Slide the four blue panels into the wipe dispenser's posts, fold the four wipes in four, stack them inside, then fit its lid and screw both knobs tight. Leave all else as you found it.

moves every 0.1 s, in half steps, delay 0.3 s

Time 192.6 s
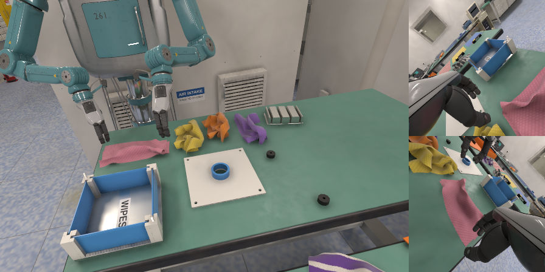C535 R395613423493599512551514415039t515519624i521574625m504574625e317553463 L458598404501600500489500599047t515485625i521422626m504423625e490560492

R500520500
R500516500
R500512500
R500508500e499498494
hold
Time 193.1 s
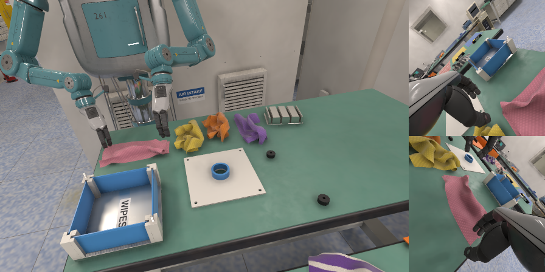C535 R395619423493599512551514415039t515519624i521574625m504574625e319554464 L458598404501600500489500599047t515485625i521422626m504423625e490560492

hold
hold
hold
hold
hold
R500502500
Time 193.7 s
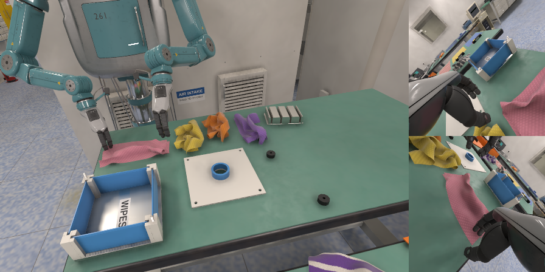C535 R395621423493599512551514415039t515519624i521574625m504574625e319554463 L458598404501600500489500599047t515485625i521422626m504423625e490560492

hold
R500504500
hold
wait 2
R500500507
R497502515
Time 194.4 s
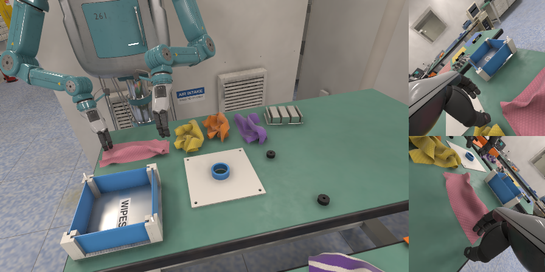C535 R395621423493599512551514415039t515519624i521574625m504574625e319555463 L458598404501600500489500599047t515485625i521422626m504423625e490560492

R496502521
R495502523
R494504524
R494504524
R494504524m500501500
R495504526
